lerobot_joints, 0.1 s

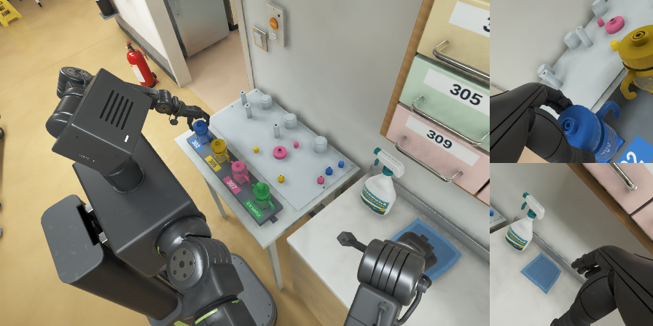R joints -63 76 91 125 87 -81 21, 377 -426 389, 0 0 -100, 100 0 0, 81, tips 13 -10 103, 18 89 104, 3 90 105, -11 90 102, -24 88 86. L joints 49 99 -90 113 69 -15 13, 364 440 100, -2 0 -100, -97 24 2, 51, tips 13 -6 105, 20 -70 105, 5 -69 105, -8 -34 52, -18 -33 47. Torso joints 841. Base. Camera 101 -452 1009, 26 54 -80, 79 -60 -15
{"right_j1.pos": -63.3, "right_j2.pos": 75.9, "right_j3.pos": 91.3, "right_j4.pos": 124.9, "right_j5.pos": 87.1, "right_j6.pos": -81.4, "right_j7.pos": 21.1, "right_grip.pos": 100, "right_thumb_x.pos": 12.5, "right_thumb_y.pos": -10.3, "right_thumb_z.pos": 103.3, "right_index_x.pos": 17.8, "right_index_y.pos": 89.0, "right_index_z.pos": 104.3, "right_middle_x.pos": 3.3, "right_middle_y.pos": 89.6, "right_middle_z.pos": 105.3, "right_ring_x.pos": -10.5, "right_ring_y.pos": 89.9, "right_ring_z.pos": 102.2, "right_little_x.pos": -23.7, "right_little_y.pos": 87.8, "right_little_z.pos": 85.8, "left_j1.pos": 48.9, "left_j2.pos": 99.1, "left_j3.pos": -89.8, "left_j4.pos": 113.2, "left_j5.pos": 68.5, "left_j6.pos": -14.7, "left_j7.pos": 12.9, "left_grip.pos": 63, "left_thumb_x.pos": 13.5, "left_thumb_y.pos": -6.2, "left_thumb_z.pos": 104.8, "left_index_x.pos": 19.7, "left_index_y.pos": -70.1, "left_index_z.pos": 105.2, "left_middle_x.pos": 5.1, "left_middle_y.pos": -68.9, "left_middle_z.pos": 105.0, "left_ring_x.pos": -8.2, "left_ring_y.pos": -34.1, "left_ring_z.pos": 52.1, "left_little_x.pos": -17.6, "left_little_y.pos": -33.3, "left_little_z.pos": 47.1, "t1.pos": 840.6, "forward.pos": 0.0, "left.pos": 0.0, "turn_left.pos": 0.0}

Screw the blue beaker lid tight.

{"right_j1.pos": -63.3, "right_j2.pos": 75.9, "right_j3.pos": 91.3, "right_j4.pos": 125.0, "right_j5.pos": 87.1, "right_j6.pos": -81.5, "right_j7.pos": 21.1, "right_grip.pos": 100, "right_thumb_x.pos": 12.5, "right_thumb_y.pos": -10.3, "right_thumb_z.pos": 103.3, "right_index_x.pos": 17.8, "right_index_y.pos": 89.0, "right_index_z.pos": 104.3, "right_middle_x.pos": 3.3, "right_middle_y.pos": 89.6, "right_middle_z.pos": 105.3, "right_ring_x.pos": -10.6, "right_ring_y.pos": 89.9, "right_ring_z.pos": 102.2, "right_little_x.pos": -23.7, "right_little_y.pos": 87.8, "right_little_z.pos": 85.8, "left_j1.pos": 49.7, "left_j2.pos": 97.8, "left_j3.pos": -89.3, "left_j4.pos": 107.5, "left_j5.pos": 114.3, "left_j6.pos": -17.8, "left_j7.pos": -43.5, "left_grip.pos": 45, "left_thumb_x.pos": 14.0, "left_thumb_y.pos": -28.0, "left_thumb_z.pos": 102.2, "left_index_x.pos": 18.7, "left_index_y.pos": -56.1, "left_index_z.pos": 104.1, "left_middle_x.pos": 5.1, "left_middle_y.pos": -56.4, "left_middle_z.pos": 102.8, "left_ring_x.pos": -8.2, "left_ring_y.pos": -34.1, "left_ring_z.pos": 50.1, "left_little_x.pos": -17.6, "left_little_y.pos": -33.3, "left_little_z.pos": 45.1, "t1.pos": 840.7, "forward.pos": 0.0, "left.pos": -0.1, "turn_left.pos": 0.0}
